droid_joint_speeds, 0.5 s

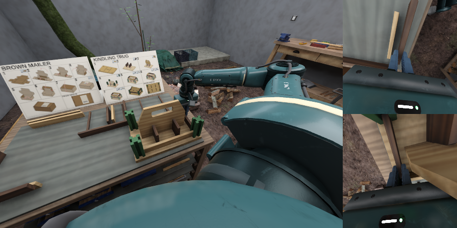R joints 90 83 -100 110 -94 80 -133, 379 -415 67, 0 0 -100, 34 94 0, 11. L joints 81 52 -83 89 -95 90 -73, 506 299 92, 0 0 -100, -95 33 0, 11. Torso joints 417. Base. Head -43 43. Camera 90 -56 490, 54 -49 -68, -68 -74 0

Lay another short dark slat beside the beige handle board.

[0.04, 0.01, 0.04, 0.02, 0.03, 0.08, 0.00, 0.76, 0.26, -0.19, 0.15, 0.21, 0.18, 0.35, 1.08, 1.00, 0.000, 0.000, 0.000, 0.000, 0.00, 0.00]
